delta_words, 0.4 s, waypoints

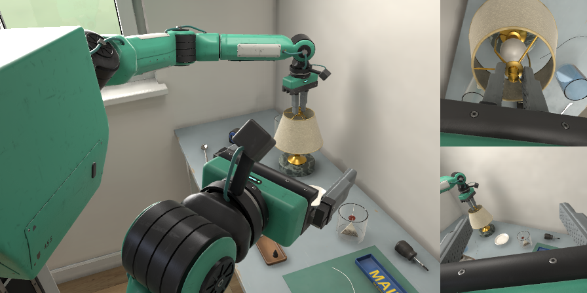R 78 252 365, 62 12 78, 77 10 -63, 110. L 224 549 1095, 0 100 0, -85 0 -52, 21. Base. Camera 786, -4 53 85, 100 8 0

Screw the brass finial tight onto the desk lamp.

R right 0 tipaway 0 L right 0 ccw 49 B500500500
